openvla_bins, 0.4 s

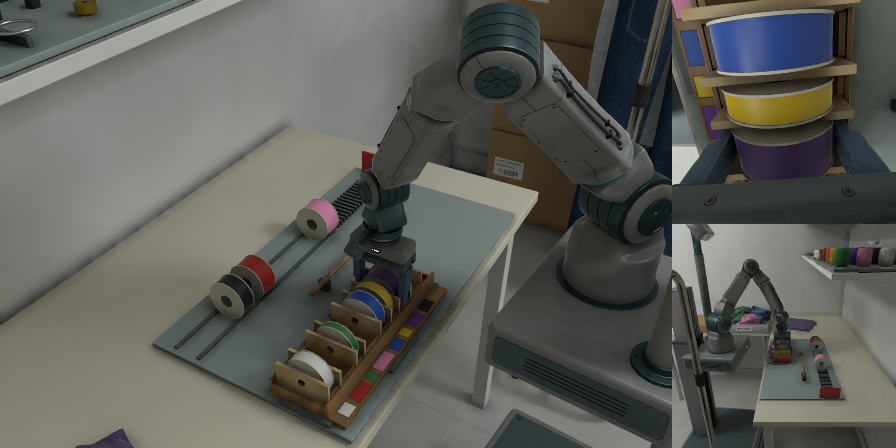R 83 122 1284, 2 82 57, -85 -29 44, 79. Base. Camera 897, -2 -82 -57

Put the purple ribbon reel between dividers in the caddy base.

128 129 128 128 128 128 222 128 128 128
